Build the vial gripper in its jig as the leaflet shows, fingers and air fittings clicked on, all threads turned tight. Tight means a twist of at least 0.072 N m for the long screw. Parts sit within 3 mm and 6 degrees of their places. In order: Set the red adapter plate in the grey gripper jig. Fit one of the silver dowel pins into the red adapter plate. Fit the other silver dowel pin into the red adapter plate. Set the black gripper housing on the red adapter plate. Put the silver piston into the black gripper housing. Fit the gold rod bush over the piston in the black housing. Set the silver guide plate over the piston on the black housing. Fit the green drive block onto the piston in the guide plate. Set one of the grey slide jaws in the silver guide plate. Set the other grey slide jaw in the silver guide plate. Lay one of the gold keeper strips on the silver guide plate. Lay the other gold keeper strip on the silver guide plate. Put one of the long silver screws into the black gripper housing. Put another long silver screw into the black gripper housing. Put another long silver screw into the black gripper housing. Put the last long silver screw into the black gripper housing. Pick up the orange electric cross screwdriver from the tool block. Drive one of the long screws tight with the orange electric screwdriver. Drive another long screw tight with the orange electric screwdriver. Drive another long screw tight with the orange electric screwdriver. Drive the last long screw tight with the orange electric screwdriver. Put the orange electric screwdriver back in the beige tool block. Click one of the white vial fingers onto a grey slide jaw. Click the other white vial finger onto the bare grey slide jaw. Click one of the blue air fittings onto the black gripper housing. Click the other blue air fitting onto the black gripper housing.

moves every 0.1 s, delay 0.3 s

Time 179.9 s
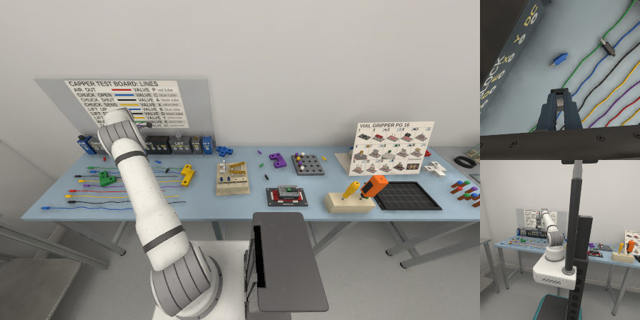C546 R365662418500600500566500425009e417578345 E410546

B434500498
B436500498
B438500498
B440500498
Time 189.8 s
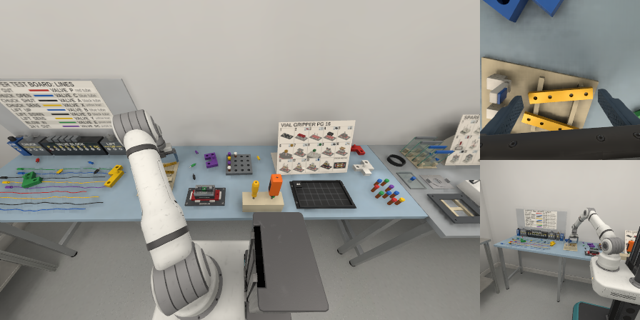C546 R392683416500600500592500538106e429572348 E410546

R500500500500500500460
R500500500500500500460
R500500500500500500460
R500500500500500500460
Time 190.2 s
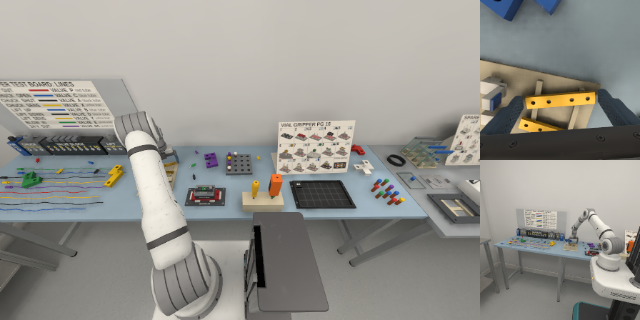C546 R392686416500600500592500538106e429573348 E410546

R500500500500500500490
R500500500500500500490
R500500500500500500490
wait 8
R500489500
R501475499
R506454495500504500500
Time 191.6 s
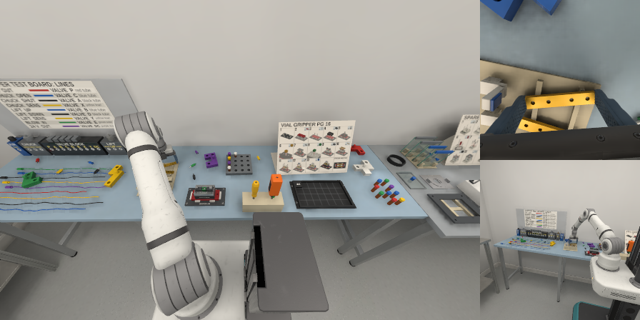C546 R392686416500600500592500538095e428573348 E410546

R514443489500507500500
R529447479500509500500
R543462468499509500500
R553480461499509500500
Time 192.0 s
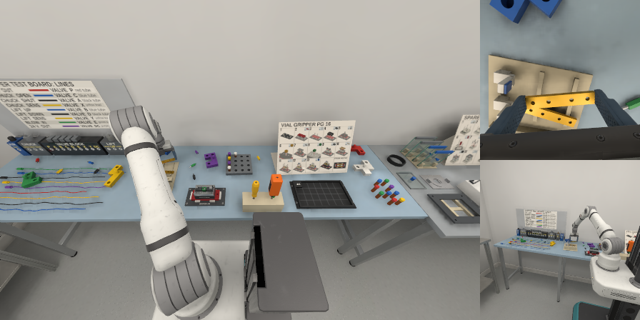C546 R394673415499600501594500535095e430568345 E410546

R556492458499508500500
R558499457499508499500
R558500457500508499500
R558500457500508499500
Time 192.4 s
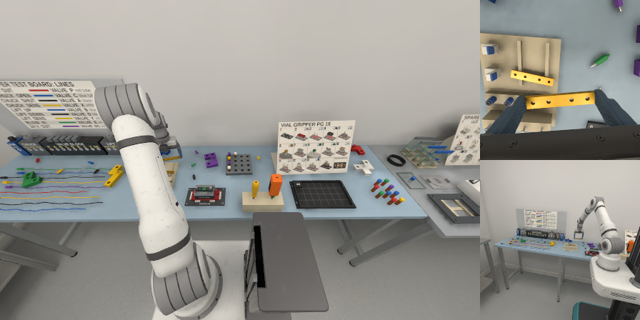C546 R411660402499600501597501523095e441549334 E410546

R558500457500507500500
R557502458499507500500
R555506459499508500500
R545516467499507499500
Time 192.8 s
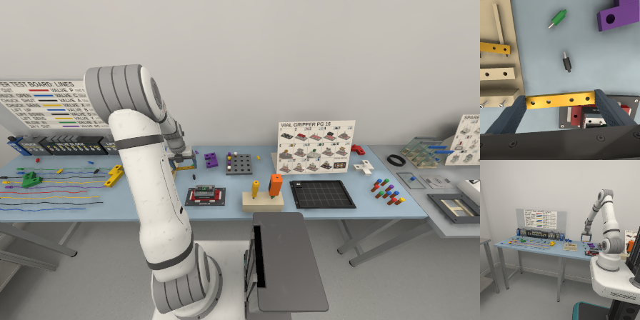C546 R435660385499600501599501512095e453536323 E410546

R532524476500506499500
R516520489
R505509496
hold
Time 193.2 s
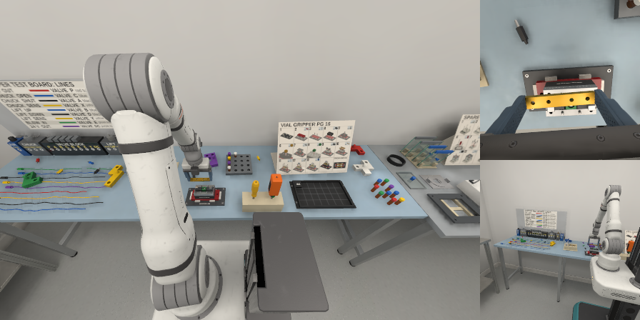C546 R455664371499600500600501502095e462530315 E410546

hold
R500500501
hold
hold
R500503501
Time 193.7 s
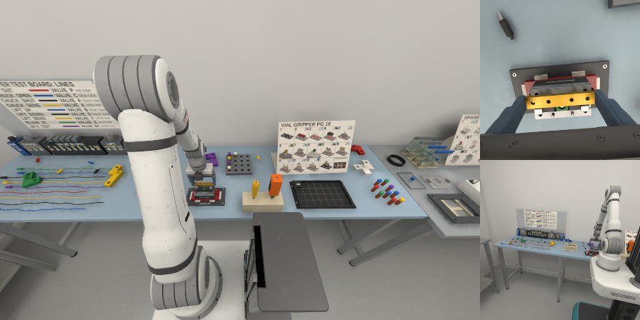C546 R458668369500600500600500501095e464531316 E410546

R501507501
R501507501
R500504500
R500504499
R500506499
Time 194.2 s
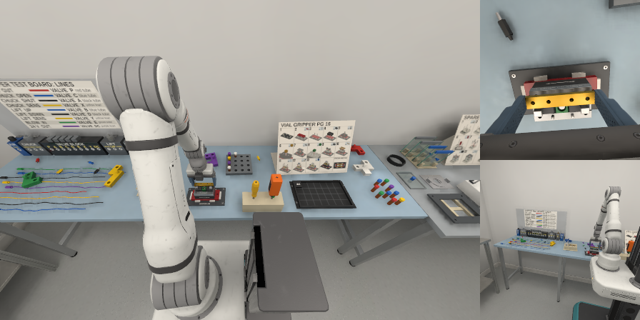C546 R458670369500600500600500501095e464533318 E410546

R500505500499500500500
hold
hold
hold
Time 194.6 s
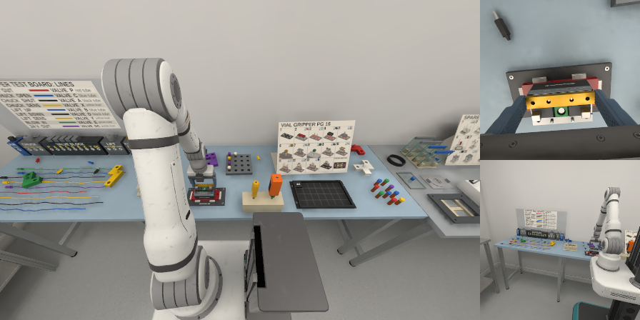C546 R458672369500600500600500501095e464534320 E410546

R500500500500500500510
R500500500500500500509
hold
hold
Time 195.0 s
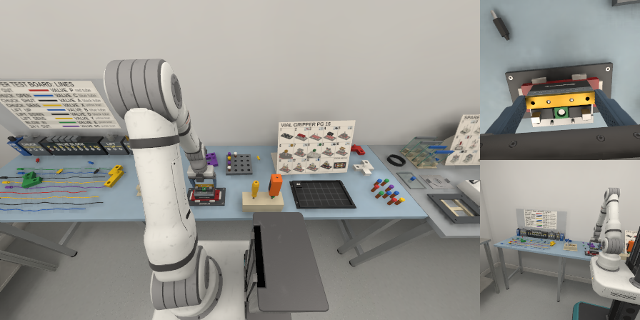C546 R458672369500600500600500501095e464534320 E410546

R494493503500501500500
R484481508499503500500
R468477516498504500500
R453484525497505500503
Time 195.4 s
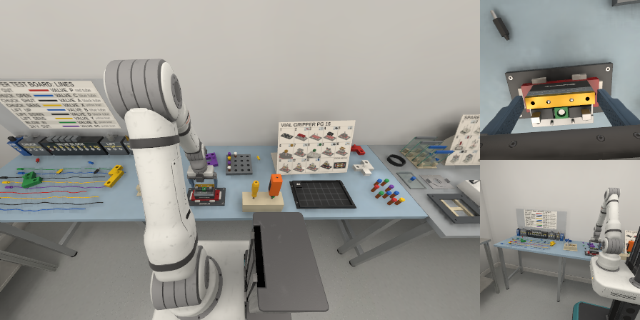C546 R458672369500600500600500500104e464534320 E410546

R443494531496505501500
R439499533496505501500
R439499532496505501500
R439500532497505501500
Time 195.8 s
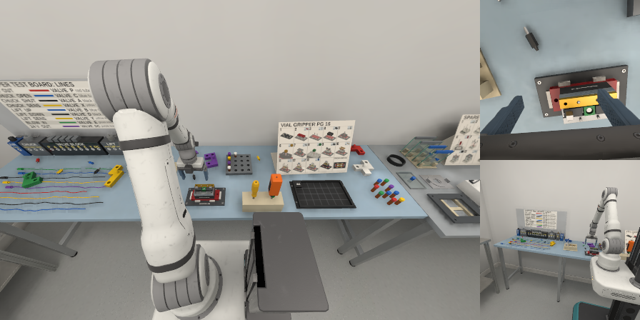C546 R443665377500600497600500494107e459533319 E410546

R439500532497505501500
R439501532497505501500
R441507531497506501500
R445518529496506502500
